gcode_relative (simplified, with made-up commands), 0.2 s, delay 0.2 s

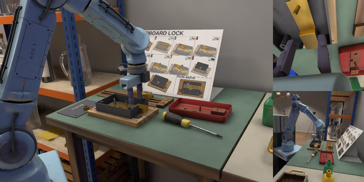R 484 82 69, 0 -1 -100, 88 48 0, 41. Base. Camera 124 -684 375, 40 86 -32, 90 -44 -7

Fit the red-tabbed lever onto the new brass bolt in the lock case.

G91 G1 X22.0 Y38.9 Z0.3
